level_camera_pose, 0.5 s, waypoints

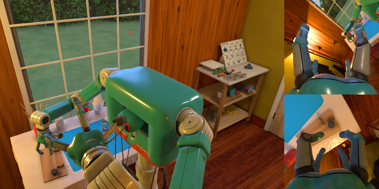R -493 896 924, 1 100 0, -77 1 -64, 54, tips 0 -34 123, 34 0 123, 0 33 123, -34 0 123. L -150 345 427, -53 11 84, 84 14 52, 126, tips 0 73 123, 73 0 123, 0 -73 123, -73 0 123. Base. Camera 1101, 1 50 87, 100 -3 0
R377724481501600500423501436054t500500500i500500500m500500500r500500500 L462586357447511584584514552126t500500500i500500500m500500500r500500500 B500500500

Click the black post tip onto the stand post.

R377733481501600500423501436054 L463586357 B499500500
